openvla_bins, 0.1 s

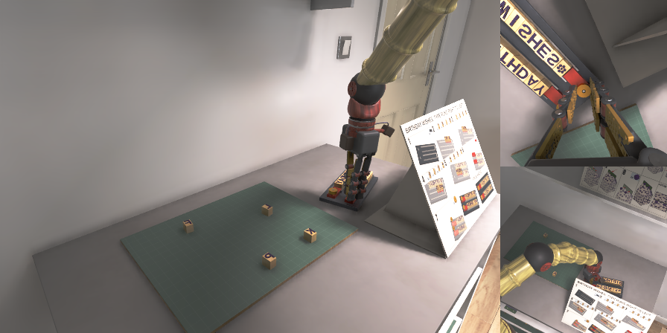R 281 66 828, 1 91 40, 28 38 -88, 22. Base. Camera 445, -1 -91 -40

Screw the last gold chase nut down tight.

128 128 128 128 168 146 32 128 128 128
